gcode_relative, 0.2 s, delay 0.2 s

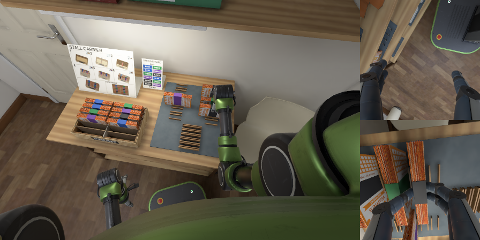R 524 -344 117, 0 0 -100, -91 42 0, 20, tips 0 -19 145, 12 19 147, -12 19 146. L 224 236 -14, 17 2 -99, -98 -10 -17, 126, tips 0 75 145, 12 -74 147, -12 -74 147. Base. Head -15 62. Camera 94 -17 904, 45 -12 -88, -26 -97 0

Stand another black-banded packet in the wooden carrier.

T1 G91 G1 X-0.3 Y0.0 Z21.2 A0.0 B0.0 C0.0 S5.0
